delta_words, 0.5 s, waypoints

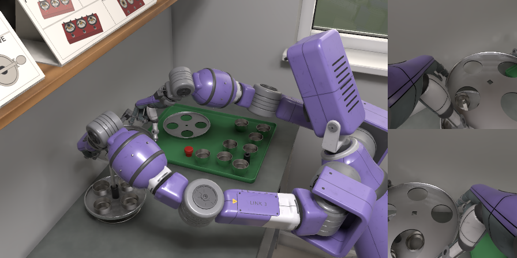R -168 742 1075, -23 94 -25, -72 1 69, 74, tips 12 -15 120, 15 105 124, 6 44 74, -10 40 66. L -262 744 945, 18 94 28, 86 -1 -52, 73, tips 15 14 123, 15 -106 123, 6 -44 74, -10 -40 66. Base. Camera 952, 0 57 82, 100 0 0

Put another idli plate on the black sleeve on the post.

R left 1 up 1 near 7 ccw 2 close 15t505506502i506487504m500500500r500501500 L right 4 up 1 away 5 cw 1 close 15t506484504i506514504m500500500r500500500 B489545475
